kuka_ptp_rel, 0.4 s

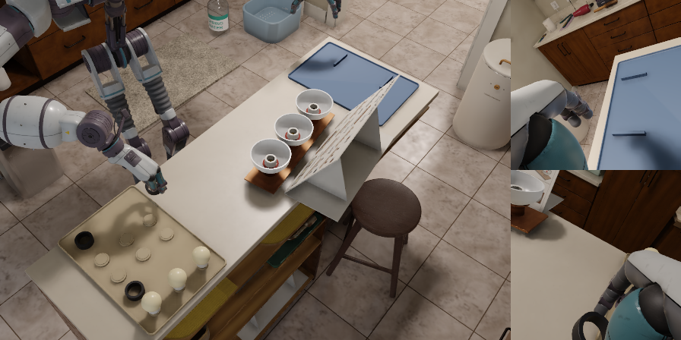R joints 85 70 -76 120 60 -50 43, 643 -253 79, -3 15 -99, 96 28 1, 28, tips 21 25 153, 22 91 155, 9 56 79. L joints 119 119 -95 137 55 -77 66, 381 612 195, 0 0 -100, -71 -71 0, 119, tips 22 22 148, 30 -138 149, 6 -138 150. Torso joints 491. Camera 1558 -551 1267, -50 38 -78, 60 80 0

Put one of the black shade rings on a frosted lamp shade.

R: PTP_REL {A1 2.66, A2 -9.24, A3 0.27, A4 -1.46, A5 5.05, A6 -2.56, A7 -10.59}
R: GRIP(12.8)
L: PTP_REL {A1 0.02, A2 0.15, A3 0.06, A4 0.11, A5 0.02, A6 0.00, A7 -0.04}
